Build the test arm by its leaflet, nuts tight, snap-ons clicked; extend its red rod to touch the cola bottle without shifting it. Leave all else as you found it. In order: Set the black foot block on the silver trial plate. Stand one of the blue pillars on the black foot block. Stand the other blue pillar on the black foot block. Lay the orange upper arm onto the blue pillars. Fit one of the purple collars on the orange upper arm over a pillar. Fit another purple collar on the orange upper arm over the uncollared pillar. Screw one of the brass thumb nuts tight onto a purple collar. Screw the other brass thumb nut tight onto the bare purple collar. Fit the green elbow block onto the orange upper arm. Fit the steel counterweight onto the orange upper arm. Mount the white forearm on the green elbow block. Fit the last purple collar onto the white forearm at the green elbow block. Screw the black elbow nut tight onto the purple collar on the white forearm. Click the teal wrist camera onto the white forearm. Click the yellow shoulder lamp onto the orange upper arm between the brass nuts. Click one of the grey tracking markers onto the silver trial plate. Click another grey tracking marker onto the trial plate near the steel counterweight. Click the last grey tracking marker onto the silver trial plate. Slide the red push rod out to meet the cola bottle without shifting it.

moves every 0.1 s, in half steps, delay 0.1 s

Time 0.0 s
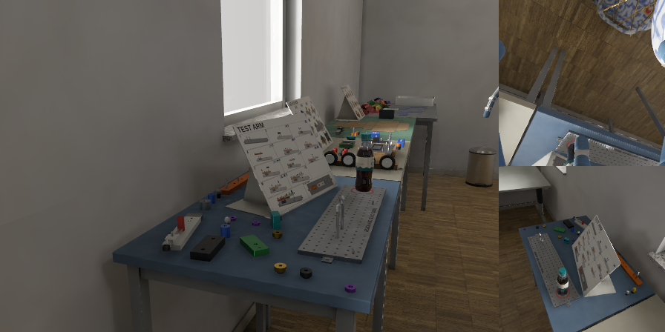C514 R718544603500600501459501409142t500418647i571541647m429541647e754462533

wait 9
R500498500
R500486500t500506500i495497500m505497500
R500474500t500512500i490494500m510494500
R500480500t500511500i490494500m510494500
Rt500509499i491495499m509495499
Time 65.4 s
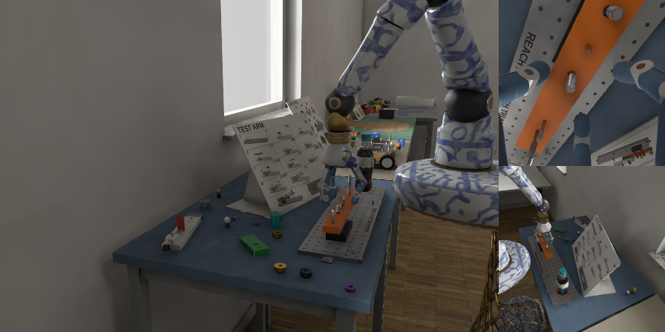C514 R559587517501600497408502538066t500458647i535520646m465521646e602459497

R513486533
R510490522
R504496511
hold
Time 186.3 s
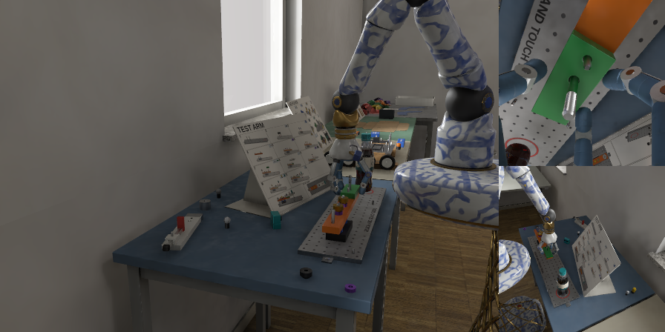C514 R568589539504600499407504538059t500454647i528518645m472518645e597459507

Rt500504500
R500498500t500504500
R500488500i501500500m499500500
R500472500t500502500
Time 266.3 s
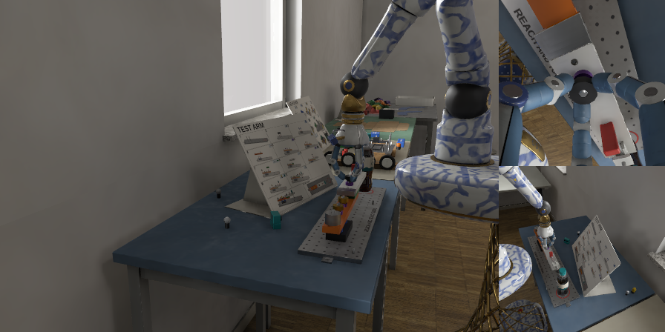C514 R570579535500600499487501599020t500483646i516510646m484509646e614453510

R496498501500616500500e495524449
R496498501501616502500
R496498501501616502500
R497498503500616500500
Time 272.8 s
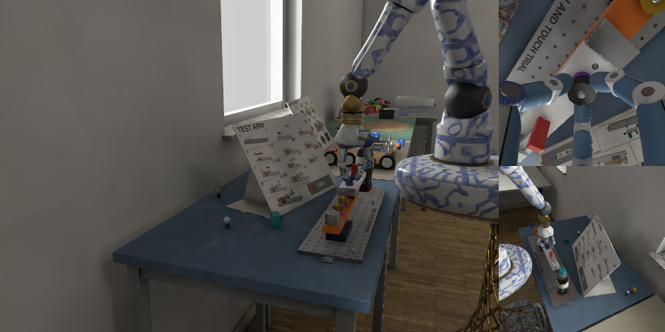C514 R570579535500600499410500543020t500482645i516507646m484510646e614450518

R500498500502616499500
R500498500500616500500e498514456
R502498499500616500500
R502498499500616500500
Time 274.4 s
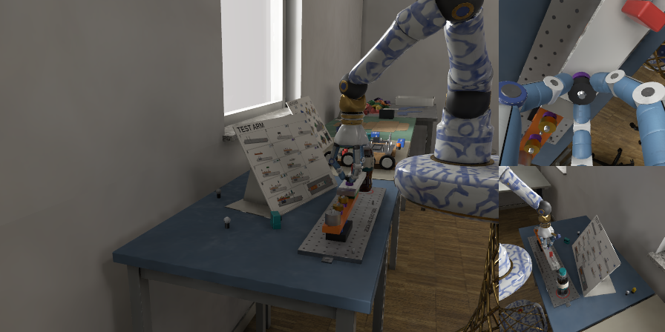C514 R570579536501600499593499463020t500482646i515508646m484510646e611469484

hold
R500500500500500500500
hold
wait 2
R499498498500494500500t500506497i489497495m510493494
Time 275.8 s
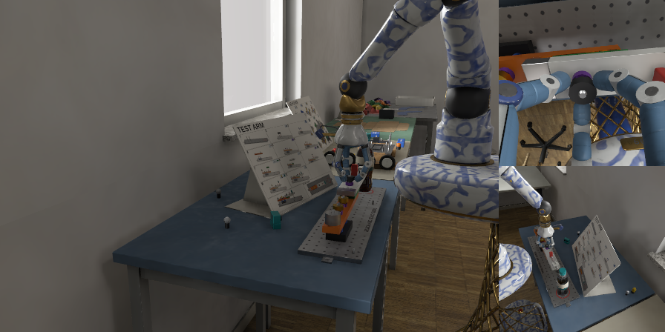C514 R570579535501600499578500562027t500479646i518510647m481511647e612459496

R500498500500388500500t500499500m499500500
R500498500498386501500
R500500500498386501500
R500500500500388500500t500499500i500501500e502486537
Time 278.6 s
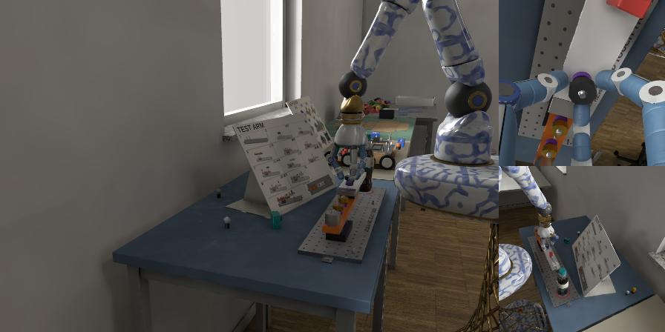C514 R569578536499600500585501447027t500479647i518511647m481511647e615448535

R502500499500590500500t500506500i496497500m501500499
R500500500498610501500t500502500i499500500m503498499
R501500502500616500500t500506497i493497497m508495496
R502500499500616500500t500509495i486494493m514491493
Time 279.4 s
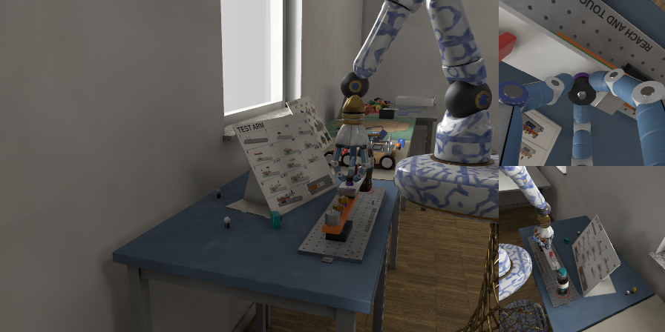C514 R570579536499600500446499416020t500483646i516507646m484510647e614448527

R500498500498616501500i482495491e499504473
R500498500500616500500
R500498500500616500500
R498498501500618500500
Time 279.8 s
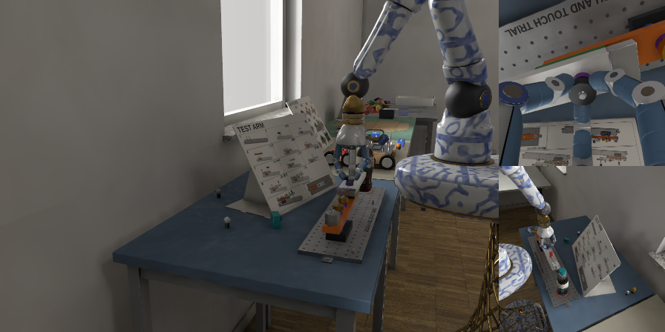C514 R570579535499600500401499489019t500483646i516507646m484510647e614449521

R498498501500616500500
R501498502498616501500
R501498502498616501500t500511495i482496491
R501498502500616500500e499514458
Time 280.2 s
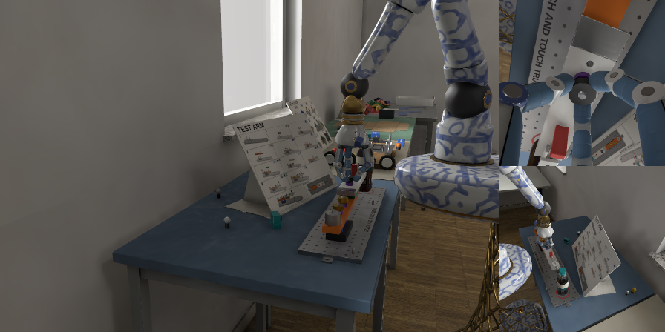C514 R570579535499600499421500562020t500483646i516507646m484510647e614450517

R501498502500616500500
R501498502500616500500
R501498502500616500500
R501498502500616500500
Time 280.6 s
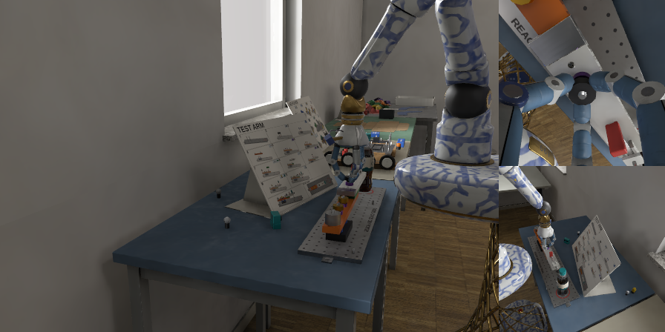C514 R570579535500600499499501600020t500483646i516507646m484509647e613453508

R503498501500616500500e497526448
R503500501500616500500i481497491m517489491
R503500501500616500500
R503498501500616500500
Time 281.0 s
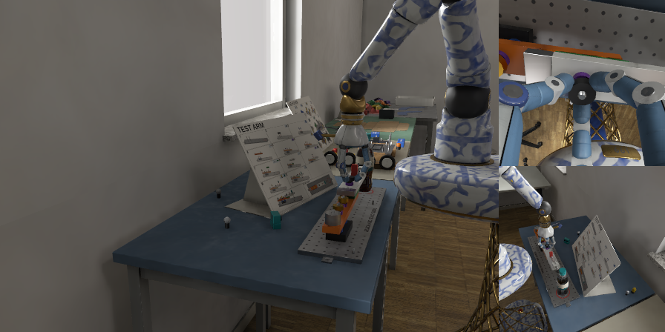C514 R570579535500600499584500555020t500483646i515508646m483509647e612460495

R502498499500614500500e497540448
R502500499500602500500
R502498499500584500500
R502498499500550500500
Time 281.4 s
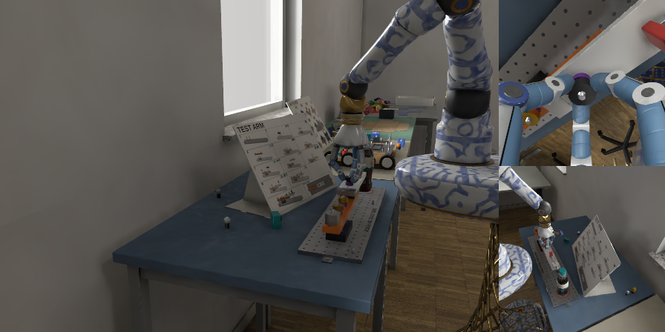C514 R570580536500600499599500485020t500483646i515509646m483509647e611467487

hold
hold
Ri482495491m518491490
Rt500508496i487496493m514493493
R499498498500494500500t500503499i495499498m505497498
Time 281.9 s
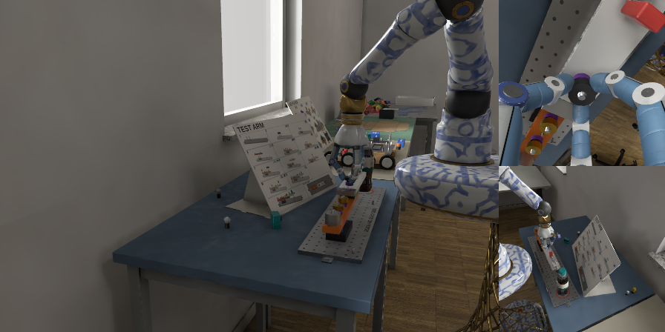C514 R570580536500600499593500463020t500483646i515509646m483509647e611469484

R499498498500484500500t500499500i500501500m499500500
R501498497500446500500t500499500i501501500
R501500497500406500500t500498500i501501500m498501500
R502500499500388500500t500498500i501500500m498502500e503468541
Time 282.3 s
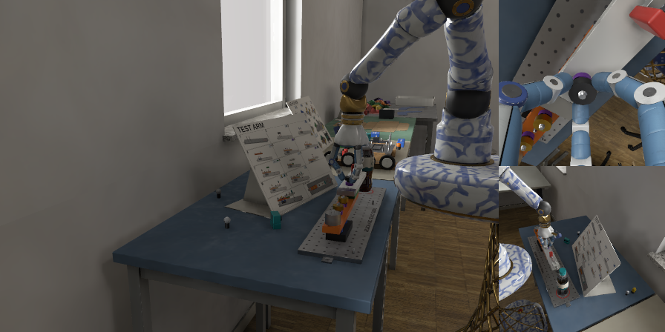C514 R570579535500600499598500481023t500481647i517511647m481509647e612466487

R500500500500386500500t500497500i503501500m497502500
R500500500502386499500i503501499
R500498500502386499500
R499498498500386500500i501500500m500501500
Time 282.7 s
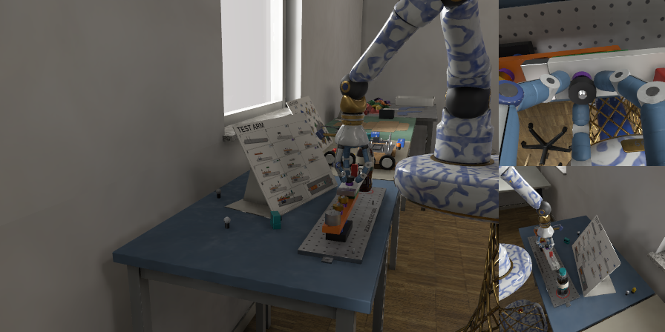C514 R570580535500600499578500562029t500478647i519511647m479511647e612459496

R500498500500386500500t500499500
R502500499500388500500
R502500499500388500500m501500499e503484539
R500498500500388500500
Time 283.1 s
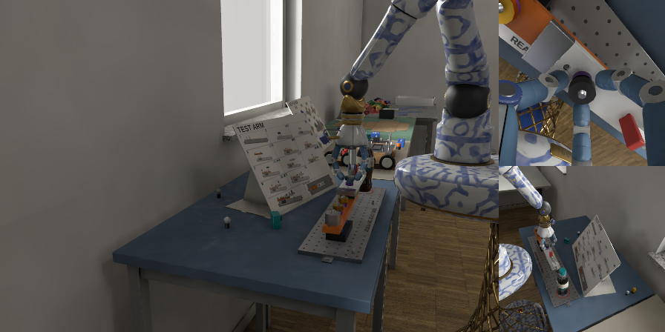C514 R570579535500600499503501600031t500477647i520512647m479512647e613453508

R500498500500386500500
R503500501500386500500
R503500501500388500500
R500498500500388500500
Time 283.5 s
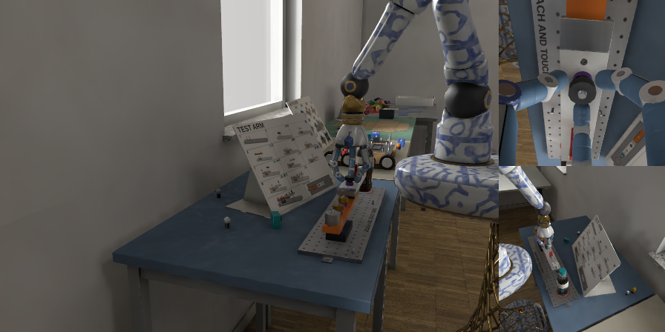C514 R570579535499600499425500566030t500477647i520511647m480512646e614450516

R500498500500388500500e501496523
R501500502500388500500
R501500502502388499500
R501500502502386499500
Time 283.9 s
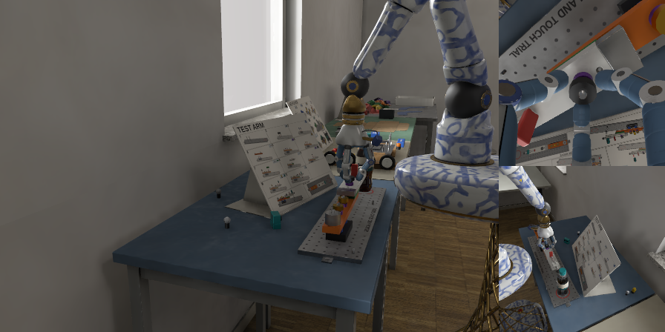C514 R570579535499600499403499476030t500477647i520511647m480512646e615449524

R500500500500386500500
R498500501500388500500
R498498501500388500500
R500498500500388500500e501498515
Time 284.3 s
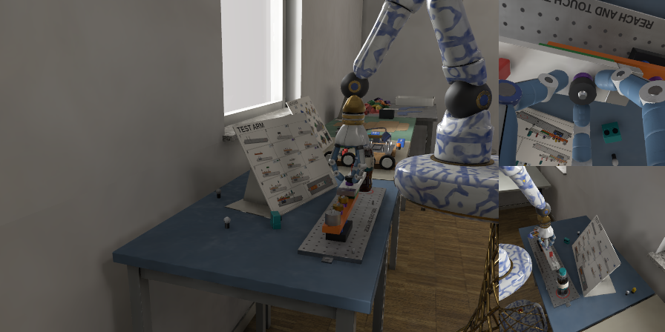C514 R570579536499600500446499416030t500477647i520511647m480512646e614448528

R501500502500388500500
R500500500502386499500
R498500501502386499500
R500500500500388500500
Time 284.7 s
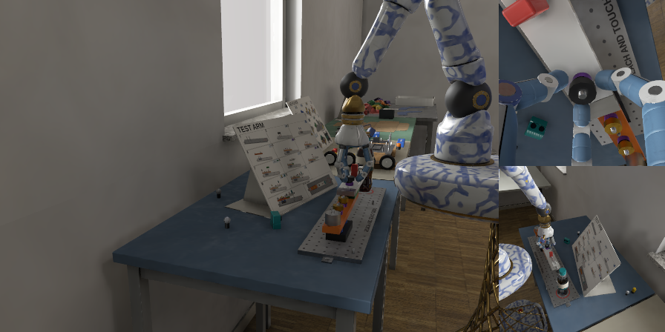C514 R570579536499600500540501408030t500477647i520511647m480512646e614448533

R500500500500396500500
R500500500500436500500
R500500500500478500500
hold
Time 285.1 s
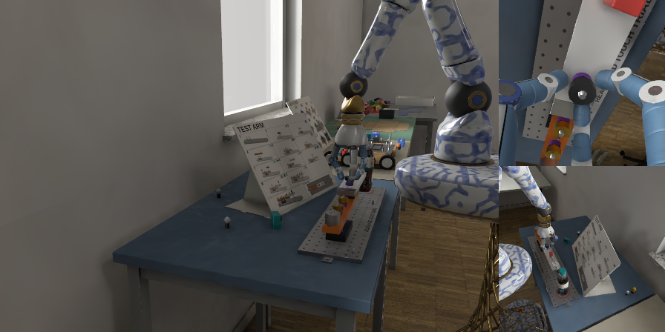C514 R569579536499600500585501448030t500477647i520511647m480512646e614448536

hold
R501498502498504501500t500505500i496498500m504498500
R501498502498512501500
R500500500500550500500t500505500i496498500m504498500
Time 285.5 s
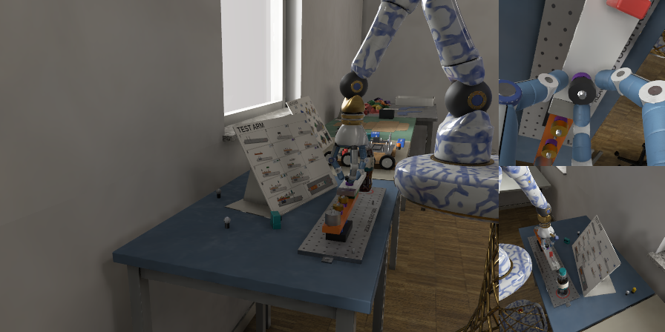C514 R569579536499600500585501447029t500478647i519511647m480511646e614448536

R502500499500590500500t500505500i496497500m499500500e501500478
R502500499500610500500t500501500i498499500m499499500
R502500499499616498500t500506497i494497497m507496497
R500500500499616498500t500510494i488494493m514492493
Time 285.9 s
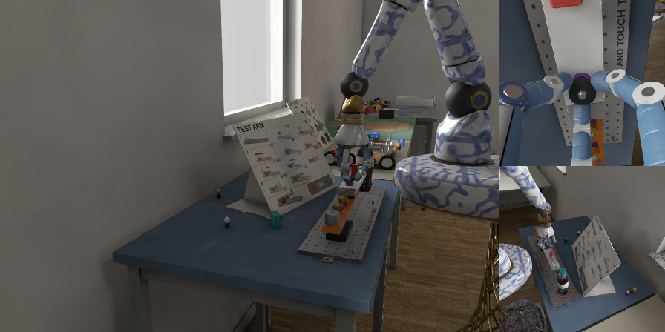C514 R570579536499600500542500409023t500482648i517509647m481511647e615448533

R500500500500616500500t500513493i483492490m518489490
R500498500500618500500m516489491
R500498500500616500500i483494491e499502473
R500498500500616500500t500511495
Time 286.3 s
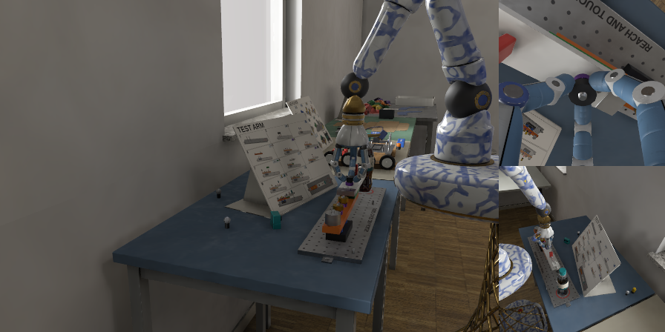C514 R570579536499600499456499410020t500484646i516507646m483511646e614448529

R498498501500616500500m515488492
R498498501499616498500
R498498501499616498500
R499498503500616500500
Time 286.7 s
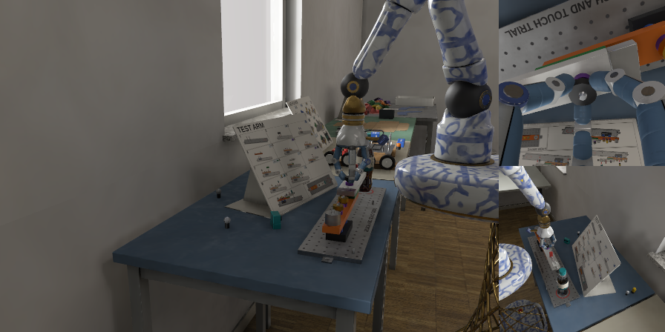C514 R570579535500600499402499478020t500484646i516507646m483511646e614449523

R501498502500616500500i482495491e501508466
R501498502500616500500
R501498502500618500500
R501498504500618500500
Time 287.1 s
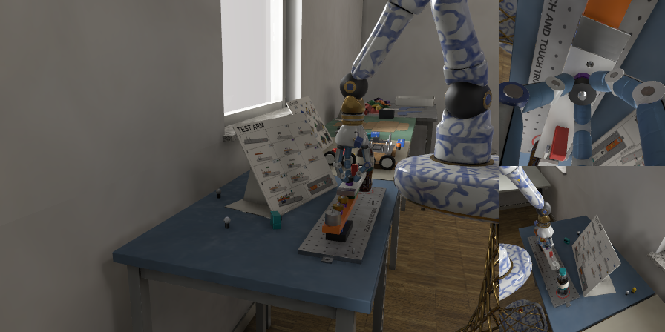C514 R570579535500600499429500570020t500483646i516507646m483510646e614451514

R501498504500616500500
R501498502500616500500e497516454
R503500501500616500500
R503500501499616498500i482496491m515489491
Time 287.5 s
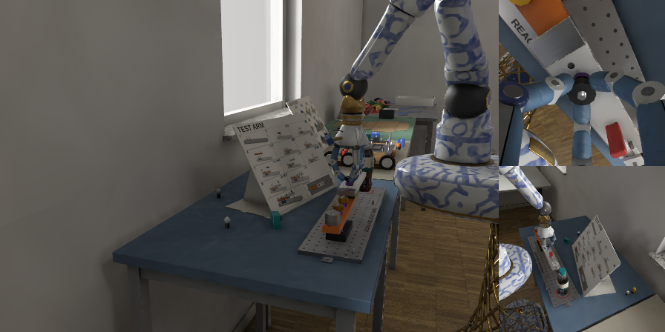C514 R570579535500600499499501600020t500483646i516507646m483510646e613454508

R503498503499616498500
R503498501500616500500e499530448
R504500501500616500500
R504500501499616498500
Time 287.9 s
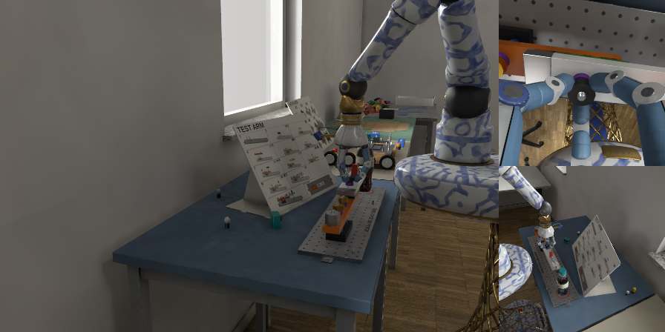C514 R570580535500600498577501563020t500483646i515508646m482509647e612459497

R502498499499614498500
R502498499500602500500
R502500499500584500500e497532461
R501498497499550498500
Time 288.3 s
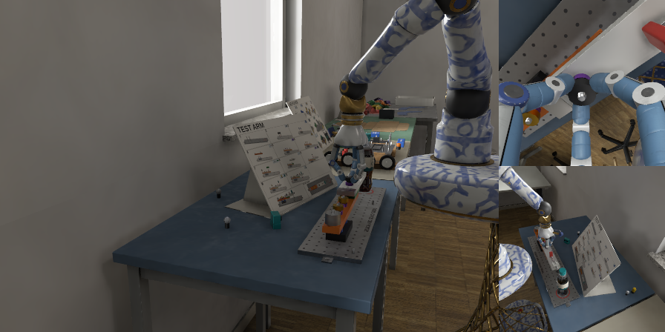C514 R570580536500600499597500477020t500484646i515508646m482509647e611468486

R501498497
hold
hold
R499498498500496500500t500506497i491497496m509495496
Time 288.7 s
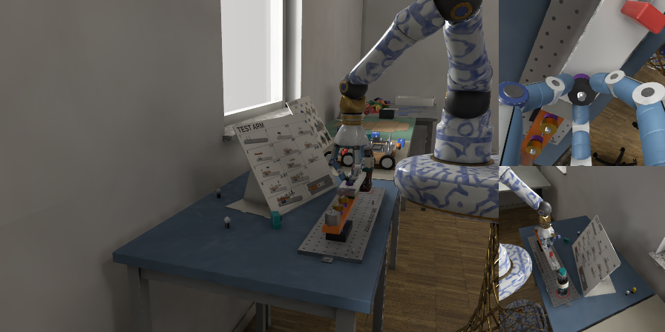C514 R570580536500600498593499463020t500483646i515508646m482509646e611469484

R501498497500484500500t500501500i499500500m500500501
R501498497500444500500t500499500i501500500m499500500
R501500497500404500500t500498500i501501500m499501500
R501500497500388500500t500498499i501501499m498501499
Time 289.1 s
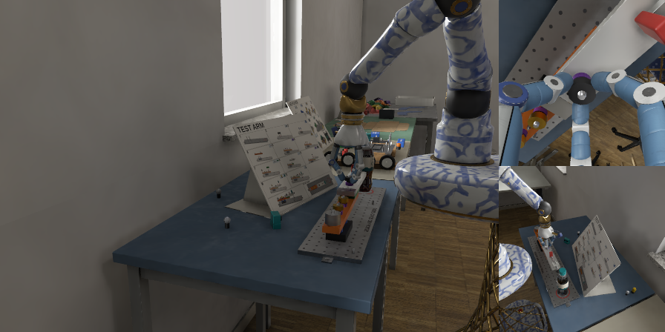C514 R570580535500600498600500501024t500481647i517510647m481509647e611465489

R502500499500384500500t500498499i502501499m497502499
R500500500500384500500m498501500
R500498500501386502500i502500500e506472544
R500498500501386502500
